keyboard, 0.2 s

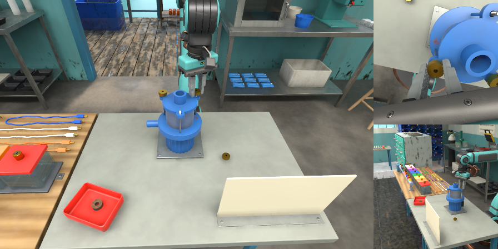R 39 361 572, 0 100 0, -87 0 -50, 24. Camera 582, 1 66 75, 100 -2 0

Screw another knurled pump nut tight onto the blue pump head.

> e1 z11
